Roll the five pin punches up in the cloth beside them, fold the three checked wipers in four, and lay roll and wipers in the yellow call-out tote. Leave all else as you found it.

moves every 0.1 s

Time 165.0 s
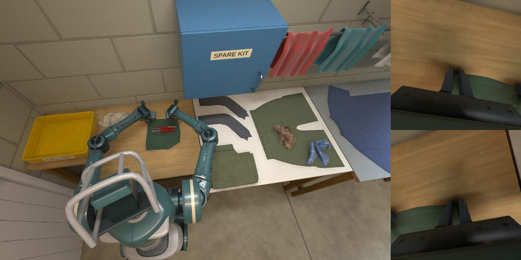C560 R467771423497594534600500509014e520704352 L423771420497594534600500509013e378710343

R498502500499500500495 L502502500500500500495
R498502500 L503502500
R499502500 L502502501500499500495
R498502499
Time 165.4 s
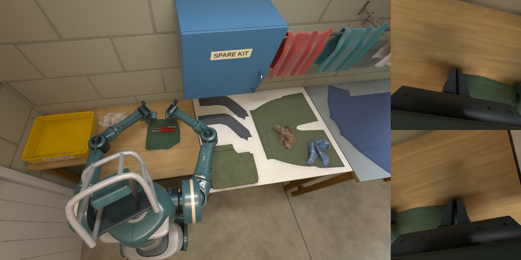C560 R466771423497594534600500509008e520704352 L424771420497594534600500509003e379710343

L501502500
R498502500
hold
R499502500500500500500
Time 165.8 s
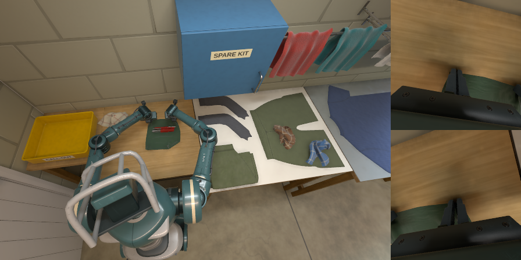C560 R466771423497594534600500509008e519704352 L424771420497594534600500510002e379710343

hold
hold
R501494499502500500500 L500494499501500500500
R501487498504500500500 L500487497504500500500
